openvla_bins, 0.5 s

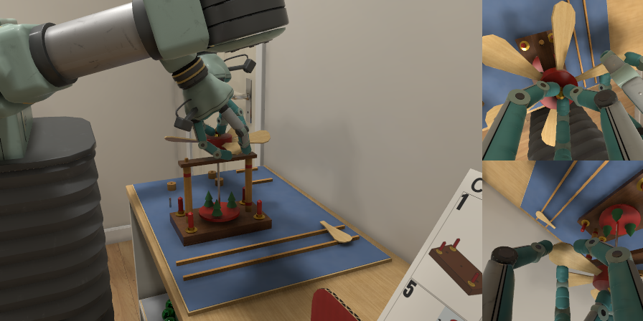R -5 -27 777, 50 76 42, -51 -13 85, 33, tips 0 -23 146, 22 13 146, -22 12 146. L -49 -68 852, 18 98 9, 59 -3 -81, 8, tips 0 9 145, 12 -6 146, -12 -6 146. Base. Camera 447, 0 -95 -32

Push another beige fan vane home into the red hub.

126 128 131 128 128 128 34 128 128 128 128 128 128 128 128 128 128 128 128 128 128 128 0 128 128 128 128 128 128 127 127 129 128 128 128
